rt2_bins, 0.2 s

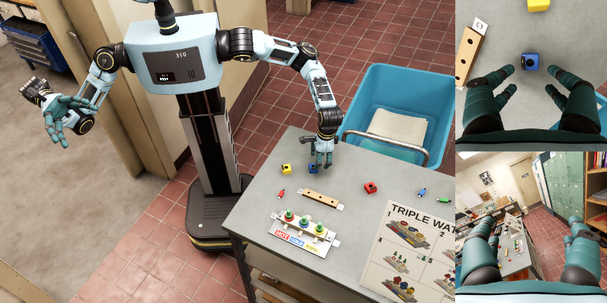R 474 -214 1408, 65 75 -7, 69 -63 -35, 112, tips 19 -66 131, 19 66 131, -19 66 131, -19 -66 131. L 285 489 941, 0 -12 -99, -100 -6 1, 50, tips 19 33 131, 19 -33 131, -19 -33 131, -19 33 131. Base. Camera 1210 337 2080, -65 -13 -75, -3 99 -15

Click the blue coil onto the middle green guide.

0 128 128 128 128 128 128 0 128 128 128 128 128 128 128 128 128 128 128 128 128 128 128 128 128 127 141 128 128 128 128 128 128 128 128 128 128 128 128 128 128 128
